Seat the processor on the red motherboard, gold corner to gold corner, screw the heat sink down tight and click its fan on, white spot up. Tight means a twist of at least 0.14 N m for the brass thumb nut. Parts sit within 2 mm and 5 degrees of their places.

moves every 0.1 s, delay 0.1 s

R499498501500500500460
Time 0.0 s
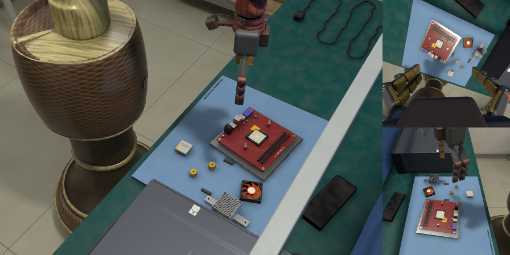C549 R530680441499600500483500401132e461543483

R497501501500501500460
R493505501500502499460
R486513501499504499500
R478521500499506499500
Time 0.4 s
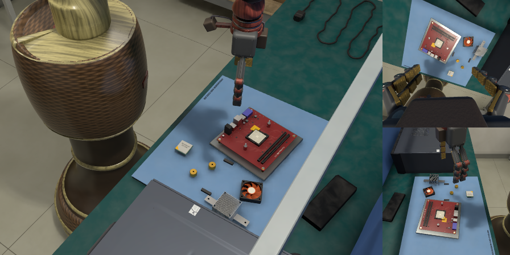C549 R527682441500600500480500402130e461543483

R469530500500509500460
R461537501500512500460
R455541501500514500460
R450542501500516500460
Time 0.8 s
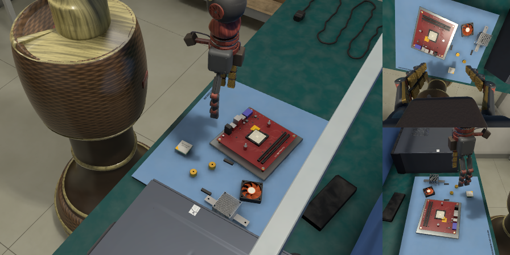C549 R513697442500600500465500406097e460545480

R453541501500515500460
R460541501500512500463
R469541501499509500500
R478542501499507500500
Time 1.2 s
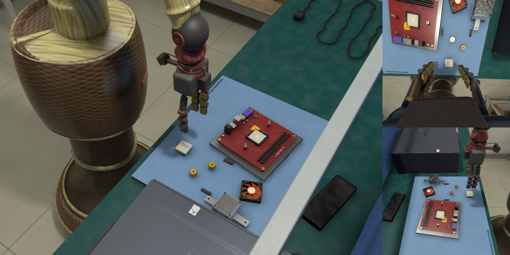C549 R498713442500600501450501414065e460550474

R486538501499504500500
R493533501500502500500
R498523501
R499515501
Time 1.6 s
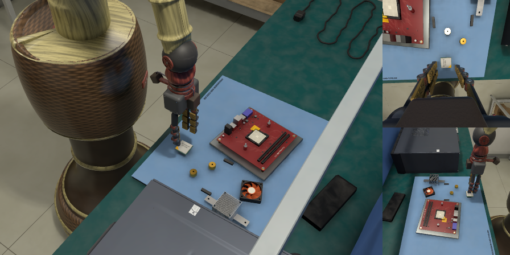C549 R493728442500600501445501417051e466559466

R499507501499500500500
hold
hold
hold
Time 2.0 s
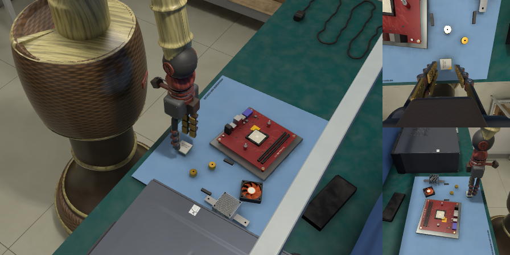C549 R493732442500600500445500417051e469563464

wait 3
R499497501
hold
R499497501
hold
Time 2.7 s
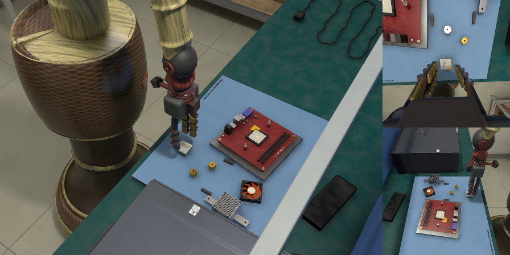C549 R493731442500600500445500417051e468562464

hold
R500505501
R501512501
R501516501
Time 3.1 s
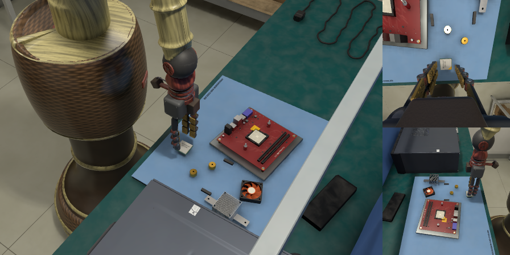C549 R493733442500600500445500417051e469563464

R500514501
R499510501
R499505501
R499501501
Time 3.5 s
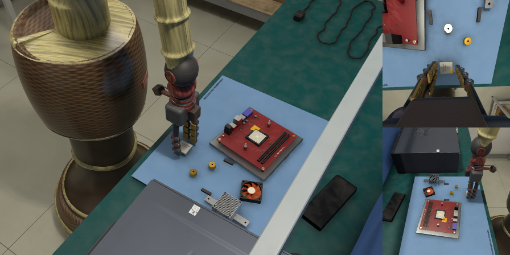C549 R493738442500600500445500417051e472568461

hold
R499499501500500500483
hold
hold
hold
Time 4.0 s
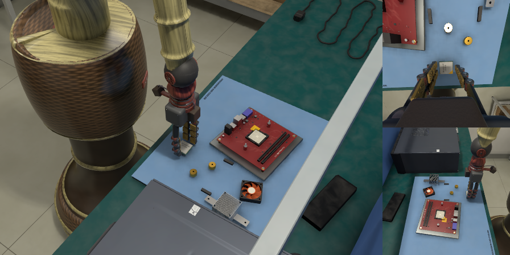C549 R493739442500600500445500417051e473569460

hold
hold
hold
R500499501500500500492
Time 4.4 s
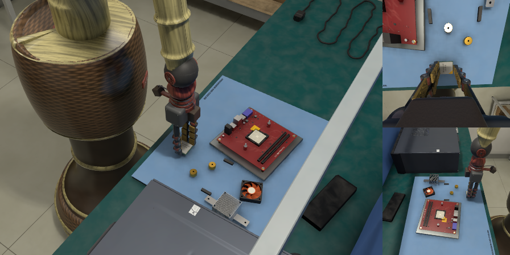C549 R493739442500600500445500417039e473569460

hold
hold
hold
R501489501500502500500
R505478502500505500500
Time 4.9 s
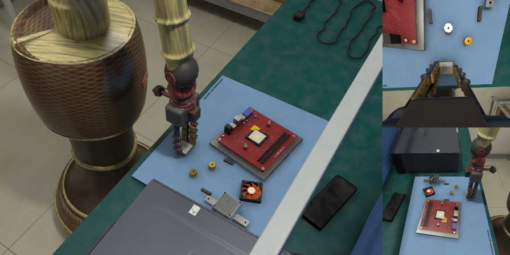C549 R493739442500600500445500417039e473569460

R516464503500514499500
R526459505500525500500
R541466506500538500500
R551480508501547500500
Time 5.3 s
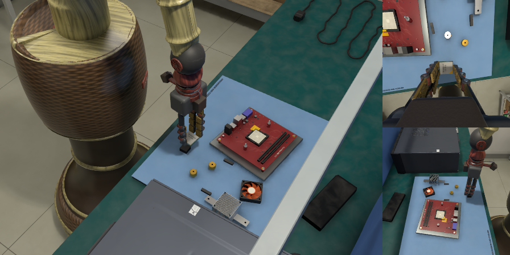C549 R499727443500600500430500429039e470560467

R557492508501552499500
R558497508501554499500
R557499509501554499500
R558498509500555498500
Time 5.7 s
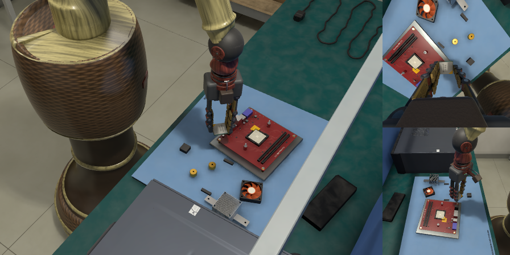C549 R524722446499600500400499501039e481563473

R551498508500549498500
R541499506500539499500
R526503504500526499500
R514507502500515499500
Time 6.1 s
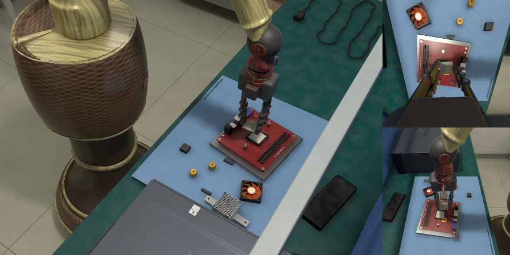C549 R543723448499600500417499556039e489567475

R504507501
R500503501500502499500
hold
hold
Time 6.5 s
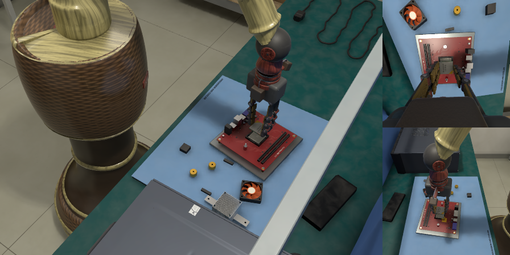C549 R547725449500600500426500567039e491570475

R499499500
R499504500
R500510500
R500514500
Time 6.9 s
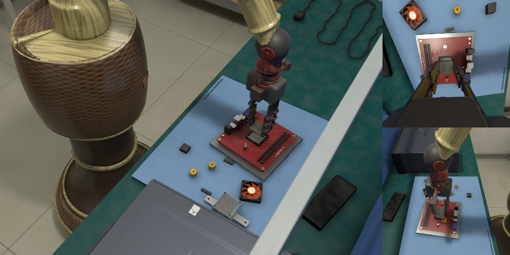C549 R547726449500600500425500567039e492570475

R500515500
R499512501
R498508501
R499504501
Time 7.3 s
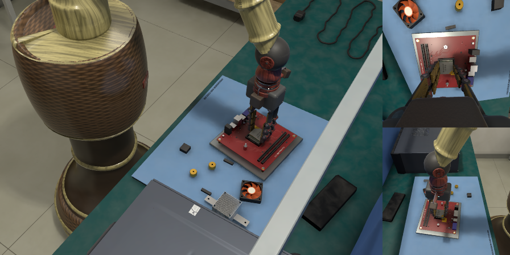C549 R547732449500600500425500567039e495575473

R499503500
hold
hold
hold
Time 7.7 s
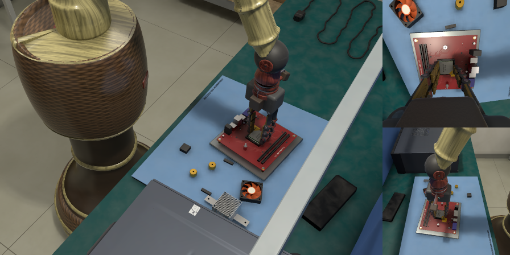C549 R547734449500600500425500567039e495576473

hold
R499499501500499500510
R499499501500499500508
R499499501500500500500
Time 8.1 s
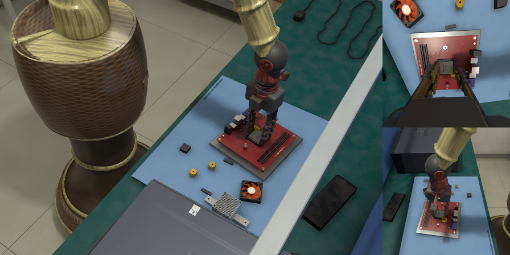C549 R547734449500600500425500566039e495576473

hold
hold
hold
hold
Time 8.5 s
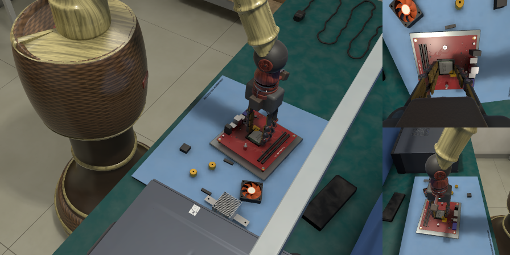C549 R547734449500600500425500566047e495576473

hold
R499489500
R499479498500499500525
R496469492500493500500
R490469484500486500500
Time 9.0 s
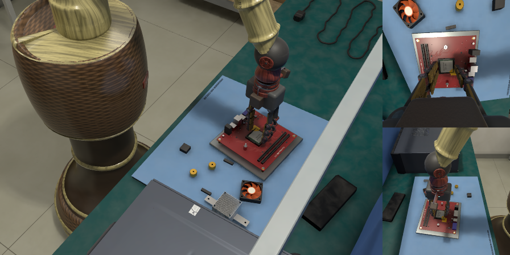C549 R547729448500600500424500565047e492572474

R486477470500476500500
R481490458500467501500
R477499447500458501500
R475500441500452501500
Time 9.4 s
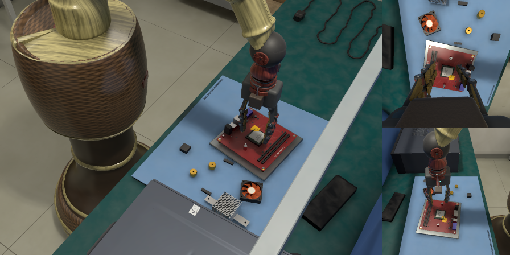C549 R542722437500600500408500539063e487568469

R472499438499449500500
R472498439499449500500
R473497441498450500500
R475497445498453500500
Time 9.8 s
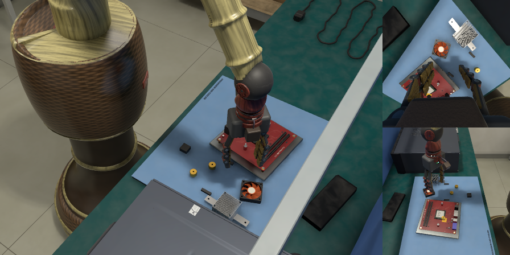C549 R531723412500600501404501471072e481571455

R479499455498462501500
R484501466499471501500
R491505481499482501500
R496507491499491500500
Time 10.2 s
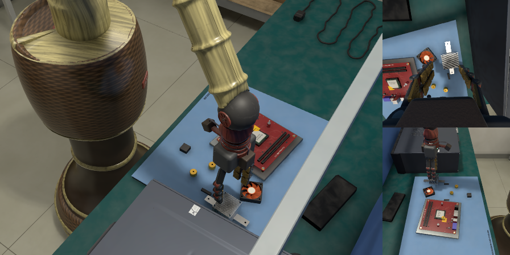C549 R522723393500600501434501425072e476575445

R499506499
hold
R499498501
hold
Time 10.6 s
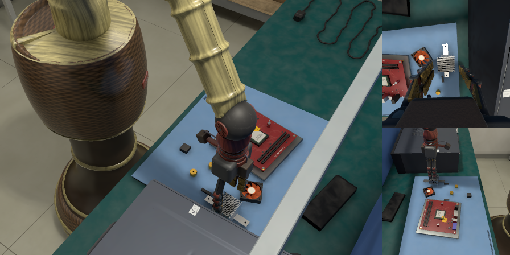C549 R522726390500600501440501420072e476577443

hold
hold
R500504501
R500511502
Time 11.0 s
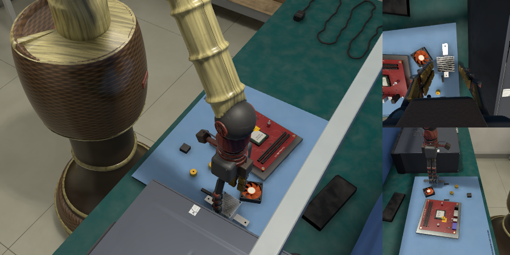C549 R521725390500600500440500420072e476577443

R500519502
R500521501
R499518502
R499513501499500500472
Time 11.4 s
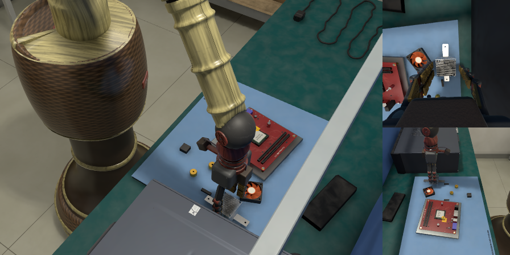C549 R522734390500600501440500420072e478582441

R499507501
R499503501
hold
hold
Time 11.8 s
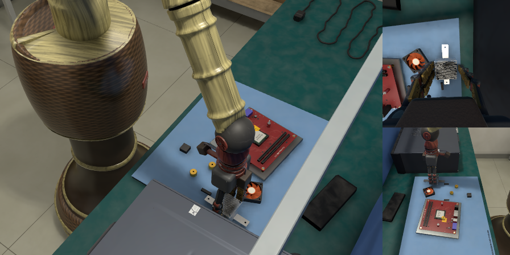C549 R522737390500600500440500420066e479585440

hold
R499499501
hold
hold
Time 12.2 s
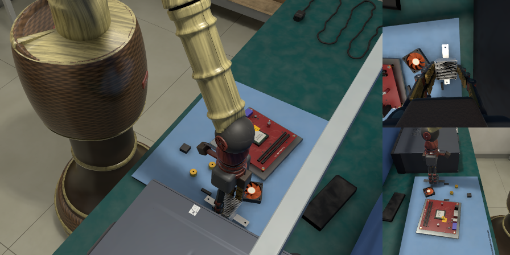C549 R522737390500600500440500420057e479585440

R499489502
R500478503500499500500
R504460509500494500500
R507451518500488500500
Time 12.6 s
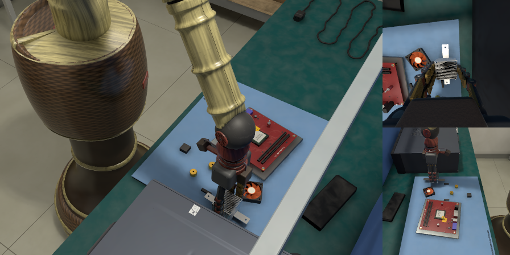C549 R522732391500600500441500419057e478582441

R512455531500478500500
R517468543500469500500
R523483554500462500500
R526493560501457500500
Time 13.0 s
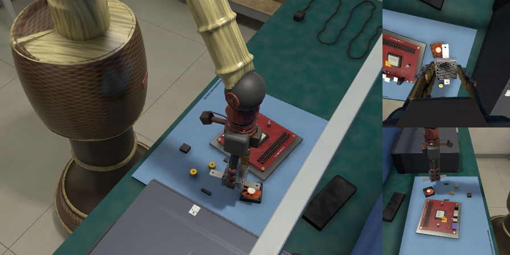C549 R528717405500600499472499404057e477570452

R526498563501455501500
R525498563500454500500
R525498561500456500500
R523498558501458500500
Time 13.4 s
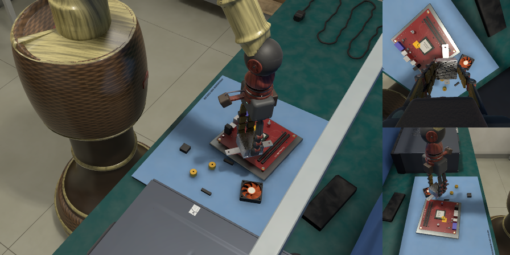C549 R540716433500600499542499409057e484565469

R519498548501466500500
R514500536501474500500
R508504521501484499500
R503508510501492499500
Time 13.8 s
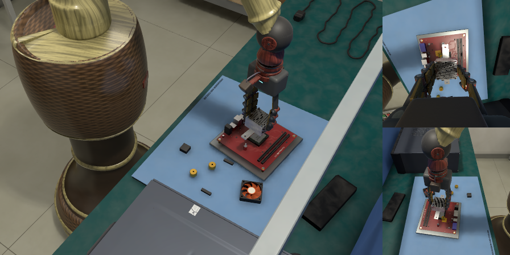C549 R546717448499600500572500431057e487565476

R500506503
hold
hold
hold
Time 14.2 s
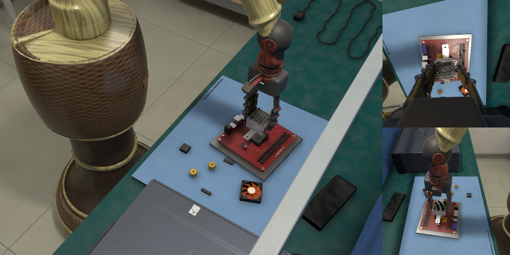C549 R547720449500600500575500434057e489567476

R499503500
R499508499
R498510499
R499508499
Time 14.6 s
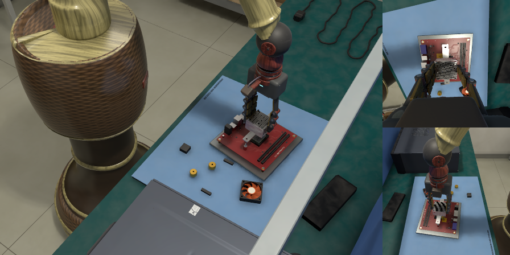C549 R547722449500600500575500433057e490568476

R499507500
R499506501
R500505501
R499505501
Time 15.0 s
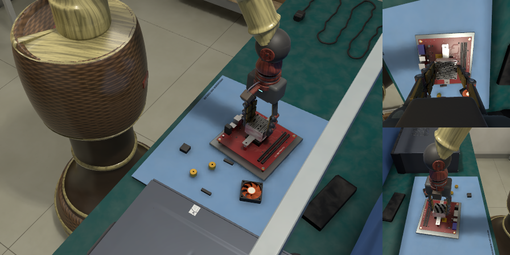C549 R547726448500600500575500433057e491570475

R499505500
R499504500
R499502501
hold
